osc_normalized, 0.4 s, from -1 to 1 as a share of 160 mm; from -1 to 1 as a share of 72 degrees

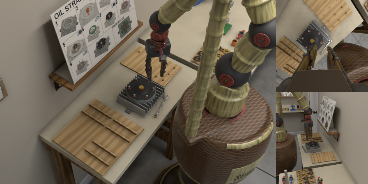R 298 154 171, 0 0 -100, -27 -96 0, 42. Camera -601 755 1329, 56 -32 -77, -47 -88 3

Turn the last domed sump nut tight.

[0.000, -0.003, 0.032, 0.000, 0.000, 0.000, 0.08]
